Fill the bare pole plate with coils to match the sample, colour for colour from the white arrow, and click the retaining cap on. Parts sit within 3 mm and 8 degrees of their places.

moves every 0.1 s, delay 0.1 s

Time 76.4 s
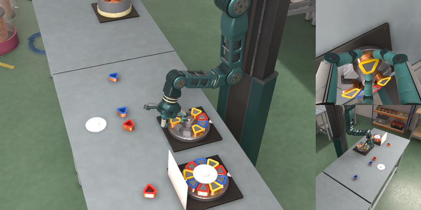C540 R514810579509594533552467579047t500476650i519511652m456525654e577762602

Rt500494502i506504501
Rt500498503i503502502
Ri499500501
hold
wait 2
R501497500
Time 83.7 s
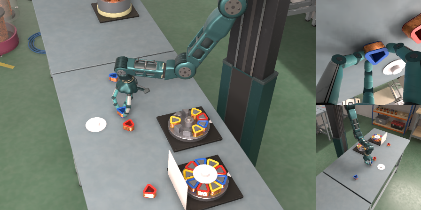C540 R459817609474595481441469426036t500485653i543525654m487507653e529753601

Rt500504498m502499498
Rt500505498m503498498
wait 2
R502492499500498500500
R506485496500495500500
R516484489500486500500
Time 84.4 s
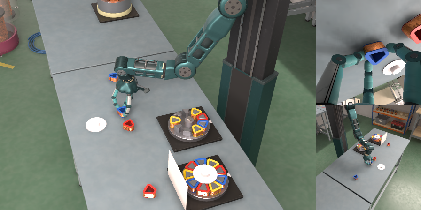C540 R460816609475595480441469425036t500486652i543525654m487507652e530753601

R526486482500476500500
R534487476500468500500
R538487473500464500500
R540488472499463500500
R539488472499463500500
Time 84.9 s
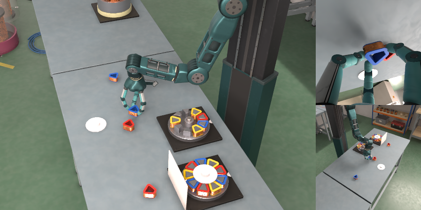C540 R474809599486595471480469407036t500486652i543525654m487507652e544759598

R539489472500463499500
R539489472500463499500
R539489472499462500500
R539489471499462500500
R540492471500463499500
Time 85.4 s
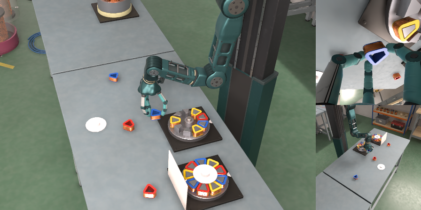C540 R495802583508595469545469416036t500486652i543525654m487507652e561762596

R538495472500464499500
R533498476499468499500
R527501480499474499500
R520504485499481499500
R514505490499487500500
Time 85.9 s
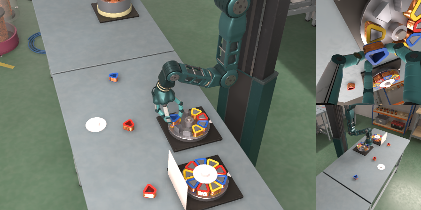C540 R515800570525595480585469457036t500486652i543525654m487507652e572762599

R508504495
R502501498
hold
hold
R500501500500500499500
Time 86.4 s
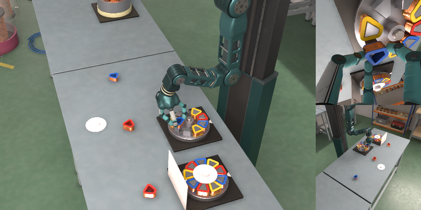C540 R518802567527595483589469467036t500486652i543525654m487507652e574762601

R500503500501500499500
R500504500501500500500
R500505500
R500506500
R500507500
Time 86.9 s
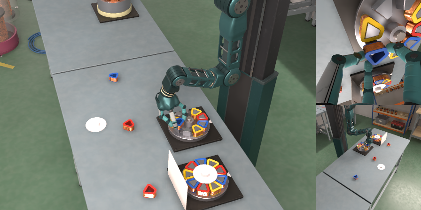C540 R518803567527595483589469467036t500486652i543525654m487507652e574762601

R500508500
R500511500
R500512499
R500511499
R500507500
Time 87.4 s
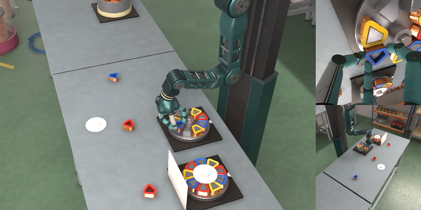C540 R519808567527595483589469467035t500486652i543525654m488507652e575762601

hold
hold
hold
Rt500487499i500500501m492505499
Rt500490497i500500501
Rt500490496i499500500m492505498
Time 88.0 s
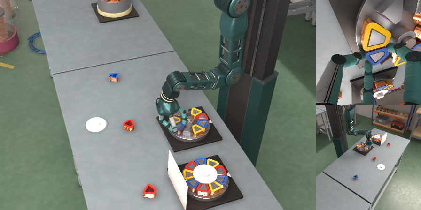C540 R519810567527595483589469467038t500484652i544525654m486508652e576762602

Rt500489499m490506499
Rt500494502m492504501
Rt500498503m496502502
hold
hold
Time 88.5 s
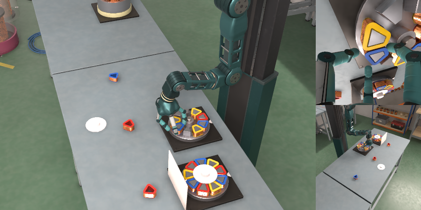C540 R519810567527595483589469467058t500470651i544525654m474515651e576762602

hold
hold
R500497500
R500493501
R500490500
R500488498500499500500
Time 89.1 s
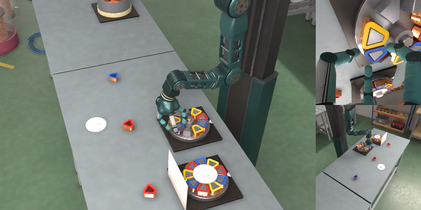C540 R519808567527595483589469467056t500471652i544525654m474515652e576762601

R496485488501495500500
R490481476502491499500t500500501
R484475463502487499500
R481471455502484499500
R480469451502482499500m500500501
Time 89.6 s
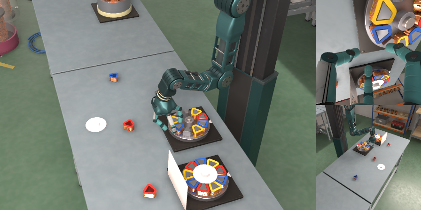C540 R514797555529595490593469480056t500471653i543525654m474515652e565762595

R480468451502482499500
R480467451502482500500
R480468451502482500500
R480473450502482500500
R480479449502482501500
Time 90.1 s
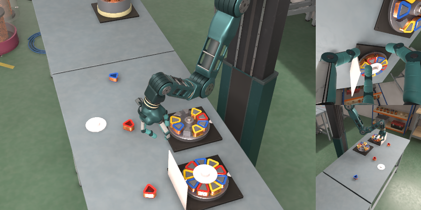C540 R503781530531595505594468511056t500471653i543525654m474515653e543755572

R480485449502482501500
R481490451501483501500
R482493455501484501500
R484494459501485501500
R487495466500488501500
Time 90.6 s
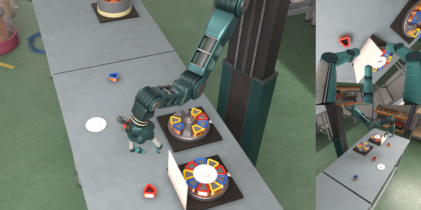C540 R492774504527594519586468539056t500471653i543525654m474515653e531738551

R489497474500491502500
R492498483500494502500
R495499489499496501500
hold
R500500499
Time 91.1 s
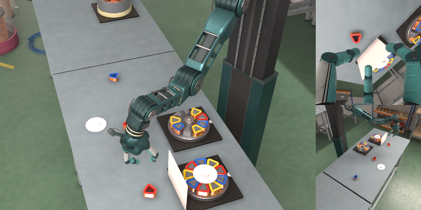C540 R487772494523595523581468550056t500471653i543525654m474515653e527726541

R500500500
R500500500500500500500
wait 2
R500504500e500504500
R500510500e500510500
R500516500e500517500
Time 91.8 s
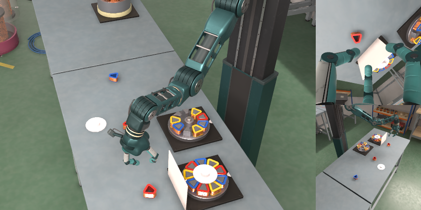C540 R487774493522595523581469550056t500471653i543525654m474515653e527727541

R500521500e500521500
R500526500e500523501
R500526500e500522501
R500523500e500521501
R500521500e500521500
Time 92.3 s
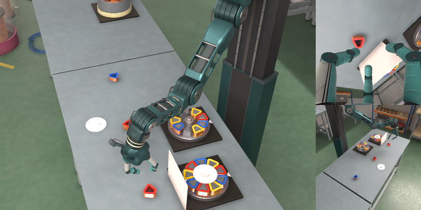C540 R487786493523595523581469550056t500471653i543525654m474515653e527737541

R500520501e500522500
R500522500e500522500
R500521500e500521500
R500520500e500520500
R500519500e500520500
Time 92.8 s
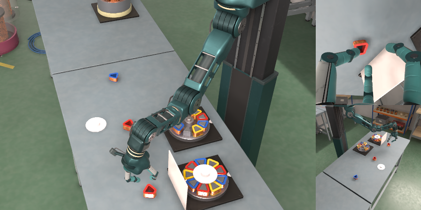C540 R487797493522595523581469550056t500471653i543525654m474515653e527749541

R500520500e500521500
R500520500e500521500
R500518500e500520500
R500513500e499517499
hold
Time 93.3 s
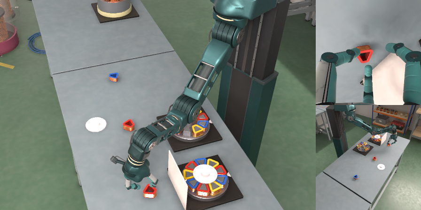C540 R487808493523595523581469550056t500471653i543525654m474515653e527760541

hold
hold
hold
hold
Rt500507500i494496499m491505500
Rt500515500i487492501m482510502
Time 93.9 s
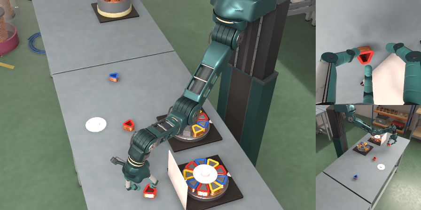C540 R487808493522595523581469550056t500471653i543525654m474515653e527762541

Ri490494502m482510502
Ri490494502m483510500
Ri488493500m485508498
Ri487492499
Ri486492498
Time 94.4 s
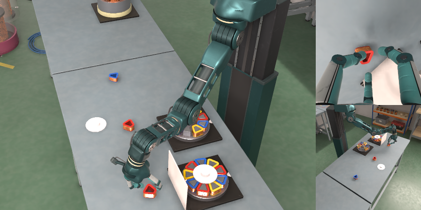C540 R487808493523595523581469550052t500486653i526515655m449530654e527762541

Ri489493497
hold
hold
R498506502
R497513504
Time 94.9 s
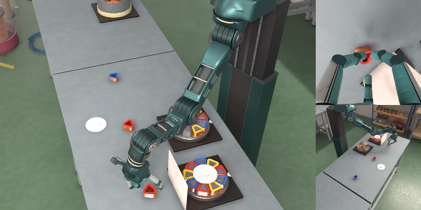C540 R487809493522595523581469550045t500486653i513507652m445532653e527762541

R498518504
R500518501
R502515499
R502510498
R502505499
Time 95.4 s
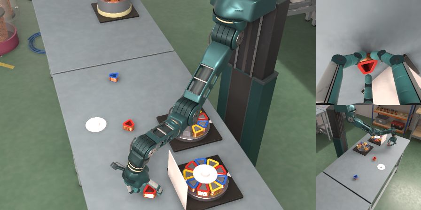C540 R487817494523595523581468550044t500486653i512507652m445532653e527764542

hold
hold
hold
Rm519489500
hold
Rm517490500
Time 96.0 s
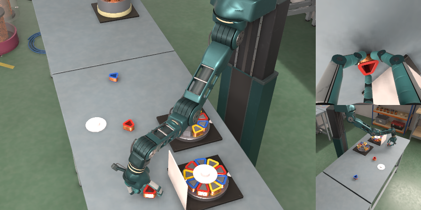C540 R487818494522595523581469550041t500486653i512507652m449529653e528764542

Rm517490499
Ri499499500m518490497
Rt500502499i498499500
Ri497498500m517490497
Rt500503498i496498500
Rt500504498i495497499
hold
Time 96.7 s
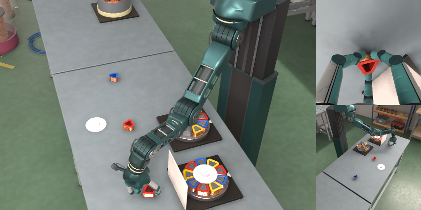C540 R487818494522595523581469550036t500485652i513507654m457525654e528764542

hold
R500499500
R500495500e500496500
R500489500e500489500
R500482500e500482500
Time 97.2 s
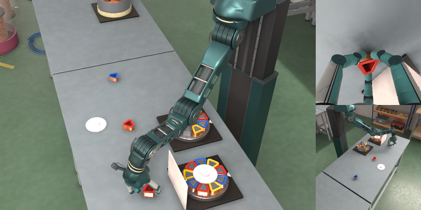C540 R487816494523595523581468550036t500485652i513507654m457525654e528764542

R500476500e500479500
R500473500e499478500
R500475500e499478500
R500478500e500478500
R500479500e500478500
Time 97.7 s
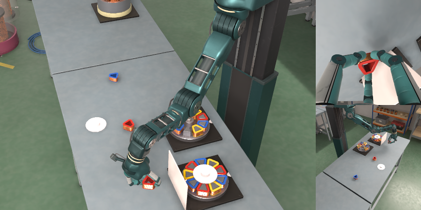C540 R487803494522595523581469550036t500485652i513507654m457525654e528753542

R500479500e500478500
R500478500e500478500
R500478501e500479500
R500479501e500479500
R500478500e500478500
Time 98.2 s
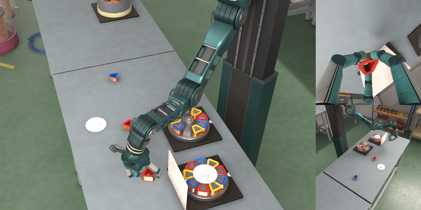C540 R487792494522595523581469550036t500485652i512507654m457525654e528741542

R500477500e500478500
R500478500e500478500
R500478500e500478500
R500478500e500478500
R500481500e500479500
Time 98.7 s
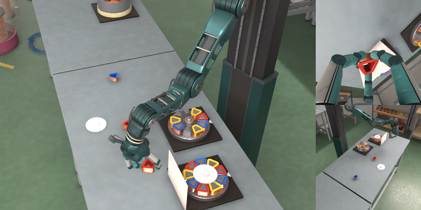C540 R487780494522595523581469550036t500485652i513507654m457525654e527730542

R500487500e500481501
R500493500e500488500
hold
hold
hold
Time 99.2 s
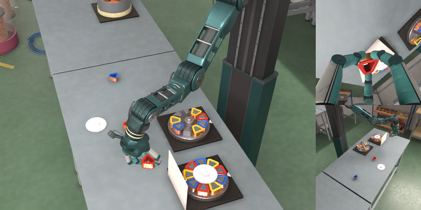C540 R487776494522595523581469550036t500485652i512507654m457525654e528722542

hold
B500500499
B498500494
B495500484
B491500473
R500499502 B487500462
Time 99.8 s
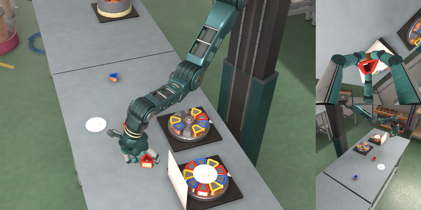C540 R486776496523595523582468548036t500485652i512507654m457525654e527722544

R500498503 B484501453
R500498503 B481501444
R500499502 B479501438
R500500501500501500500 B477501432
B475502426
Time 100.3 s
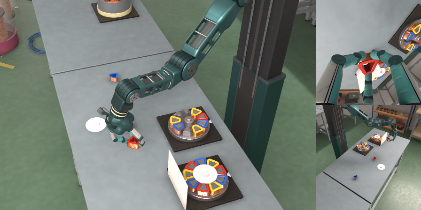C540 R473775522527595518589469533036t500485652i512507654m457525654e523722561

B473502421
B473502420
B473502420
B473502421
B474502423
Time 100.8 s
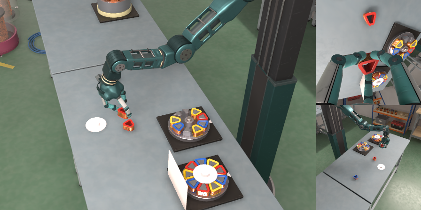C540 R464775566531595509595469505036t500485652i512507654m457525654e522722588

B475502427
B477502432
B479501439
B482501447
B485501455
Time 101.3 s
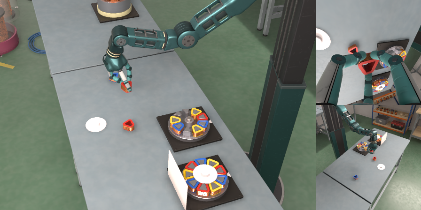C540 R467775606532595501593469480036t500485652i512507654m457525654e529722613

R499500498 B488501464
B492501475
R499500498500499500500 B495501485
B501500494
B511500496
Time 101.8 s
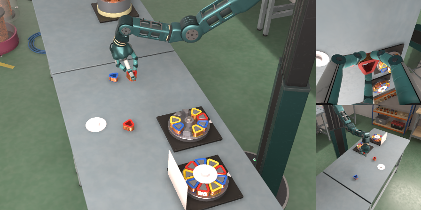C540 R472775623532595497590469469036t500485652i512507654m457525654e534722622

B526500492
B540500485
B551499479
B557499477
B560499478
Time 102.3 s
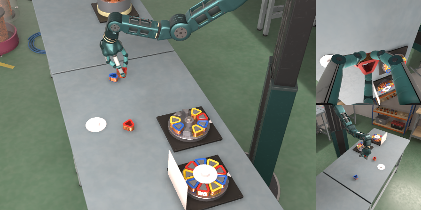C540 R457775630532595497589469467036t500485652i512507654m457525654e519722628

B558499479
B552499481
B542499485
B529500490
B514500496
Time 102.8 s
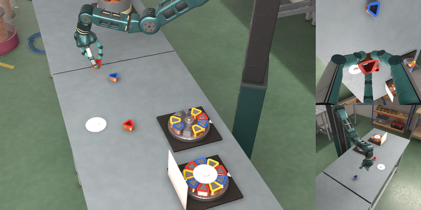C540 R428776647532595494586468460036t500485652i512507654m457525654e492722640

hold
hold
hold
hold
hold
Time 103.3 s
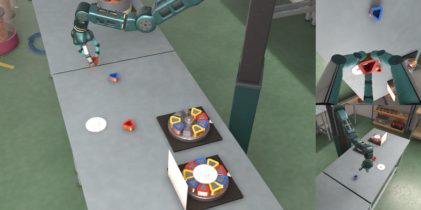C540 R427775649531595494586469460036t500485652i512507654m457525654e488722642

hold
R500500500
hold
hold
R507500496500499500500
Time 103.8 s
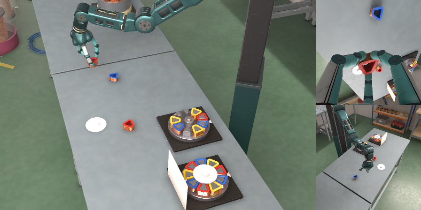C540 R426776649532595494586469460036t500485652i512507654m457525654e488722642

R512502493500497500500
R520504488500495500500
R529505483500493500500
R539507477500492499500
R545508474500491499500
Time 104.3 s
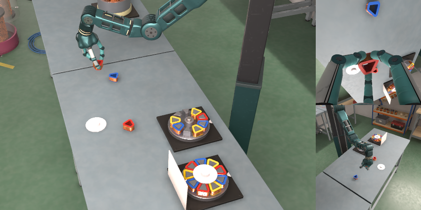C540 R436777643532595497589469467036t500485652i512507654m457525654e500735637

R548509471500489499500
R550510470500488499500
R551512470500488499500
R551513470499489499500
R551513470499489499500
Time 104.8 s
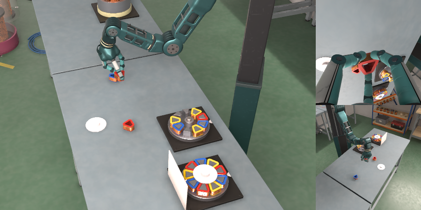C540 R459782628532595503594469484036t500485652i512507654m457525654e518747632

R550513470500489499500
R550515470500489499500
R550516471500489499500
R550516471499489499500
R550516471499489499500
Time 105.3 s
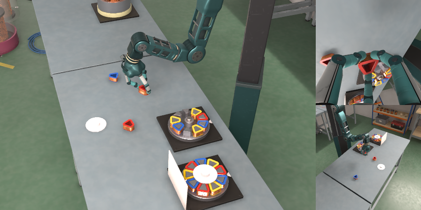C540 R486790612531595510595469504036t500485652i512507654m457525654e542755631

R550516471500489499500
R548516471500490499500
R542515475499491499500
R534512480499493499500
R524510485499495499500
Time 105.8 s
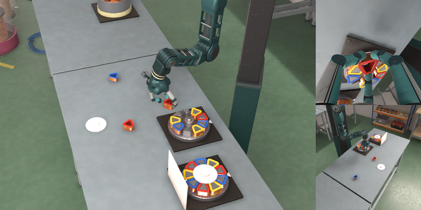C540 R512798597528594516592468522036t500485652i512507654m457525654e556756637

R515508490499497499500
R507505495
hold
hold
hold
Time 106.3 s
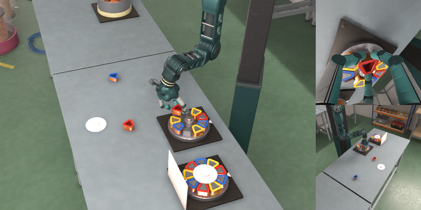C540 R519802592528594517591468527036t500485652i512507654m457525654e558756639

R500502499502499499500
R501504498504499497500
R501503499
R500502499
R500503500
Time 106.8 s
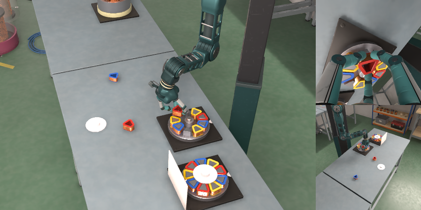C540 R520803592531593521589464527036t500485652i512507654m457525654e556756637

R500504501
R500504501
R500507501
R500511501
R500513501
